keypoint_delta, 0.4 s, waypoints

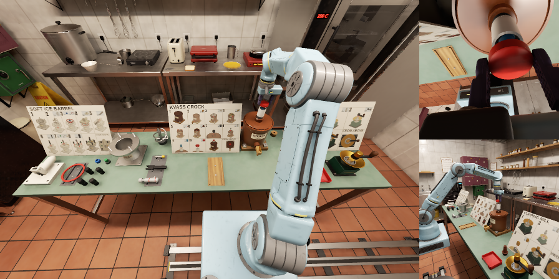R 261 415 618, 0 100 0, 100 0 1, 44. Base. Head 0 49. Camera 722, 0 75 66, 100 0 0

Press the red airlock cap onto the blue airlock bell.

R502514502509500500491500500 B500500500
